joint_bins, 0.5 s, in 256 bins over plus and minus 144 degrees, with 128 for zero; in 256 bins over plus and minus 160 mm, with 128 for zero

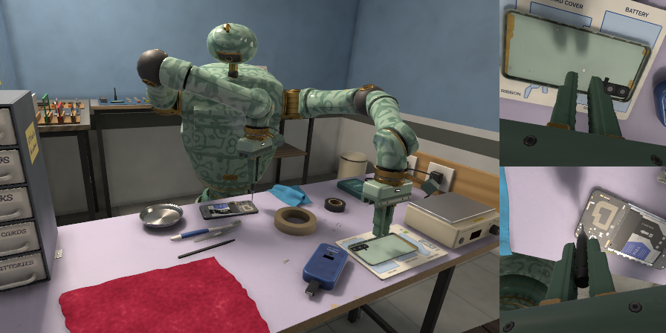R joints 134 0 -109 94 -91 85 -169, 473 58 90, 1 -1 -100, 78 -63 2, 11. L joints 125 35 -123 60 -94 86 17, 695 342 53, 8 1 -100, 39 -92 2, 12. Torso joints 143. Base. Camera 1282 -34 419, -94 9 -34, 8 100 5

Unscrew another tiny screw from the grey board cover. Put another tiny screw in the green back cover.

129 128 129 128 128 129 139 0 128 128 128 128 128 128 128 28 128 128 128 128
